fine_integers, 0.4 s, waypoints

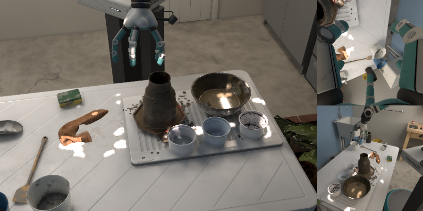R 468 502 390, 39 22 -90, 91 -26 33, 129, tips 0 -74 147, 68 -22 148, 42 58 148, -42 58 148, -68 -22 148. Camera 1215 1132 1051, -60 -45 -66, -59 81 -2
46846,50199,39031,23353,18659,6925,12918,0,-7367,14747,6834,-2229,14795,4212,5844,14797,-4214,5844,14796,-6836,-2229,14794

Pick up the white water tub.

45020,58810,29554,20943,23540,2823,13792,0,-7671,14678,7280,-2343,14709,4555,6257,14712,-4556,6256,14712,-7282,-2344,14708
